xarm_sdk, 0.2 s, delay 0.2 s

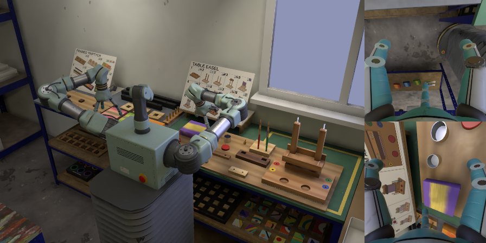R 573 -14 131, 48 -12 -87, -72 51 -47, 142, tips 0 -92 141, 80 46 141, -80 46 140. L 243 461 190, 0 0 -100, 48 -88 0, 142, tips 0 82 147, 71 -41 147, -71 -41 147. Base. Camera -944 -886 1131, 71 50 -50, 56 -83 -3
right.set_servo_cartesian([572.6, -13.8, 130.9, -151.5, 8.9, -120.5])
right.set_gripper_position(850)
right.move_thumb(0.0, -91.8, 140.6)
right.move_index(79.6, 46.0, 141.0)
right.move_middle(-79.8, 45.8, 140.4)
left.set_servo_cartesian([242.7, 460.9, 189.9, 179.8, 0.1, 28.5])
left.set_gripper_position(850)
left.move_thumb(0.0, 82.0, 146.6)
left.move_index(71.1, -41.0, 146.5)
left.move_middle(-71.1, -41.0, 146.6)
base.move(0.0, 0.0, 0.0)

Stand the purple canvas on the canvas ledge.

right.set_servo_cartesian([588.6, 71.7, 105.4, -144.7, 2.3, -95.3])
right.move_thumb(0.0, -91.0, 141.5)
right.move_index(79.9, 46.2, 140.8)
right.move_middle(-79.9, 46.5, 140.7)
left.set_servo_cartesian([243.0, 460.5, 189.7, 179.8, 0.1, 28.5])
base.move(0.0, -0.1, 0.0)
